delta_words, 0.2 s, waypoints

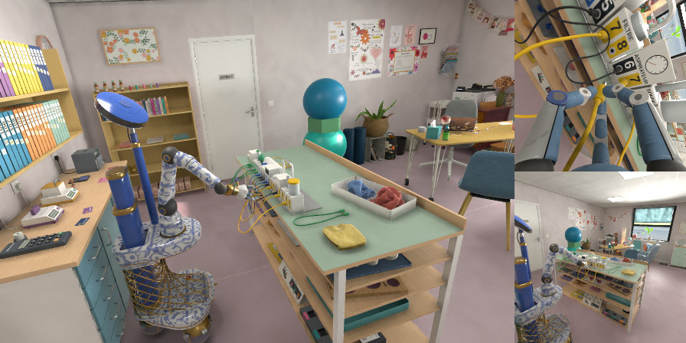R -71 734 1513, 73 47 50, 68 -39 -62, 11, tips 0 -14 145, 12 6 145, -11 9 146. Base. Camera 1660, -3 36 93, 100 8 0

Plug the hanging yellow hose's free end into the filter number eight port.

R right 24 up 12 away 44 tipaway 14 cw 8 tipleft 6 open 7t500523486i471484476m530481475 B500500500
